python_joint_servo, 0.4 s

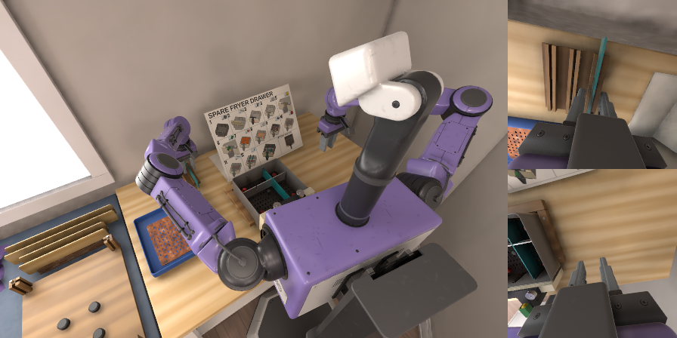R joints 146 56 45 121 -34 -97 71, 419 -235 172, 0 0 -100, 17 -99 0, 28. L joints 109 27 44 58 -30 -83 52, 643 279 46, 0 0 -100, 17 -99 0, 28. Torso joints 727. Base. Camera -137 299 796, 64 -26 -72, -39 -92 -1
right.servo_j([2.549, 0.981, 0.791, 2.108, -0.590, -1.699, 1.233])
right.gripper.move(0.028)
left.servo_j([1.905, 0.463, 0.772, 1.019, -0.527, -1.456, 0.913])
left.gripper.move(0.028)
torso.move(0.727)
base.move(0.000, 0.000, 0.000)

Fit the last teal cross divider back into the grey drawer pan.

left.servo_j([1.907, 0.463, 0.772, 1.020, -0.525, -1.458, 0.913])
left.gripper.move(0.000)
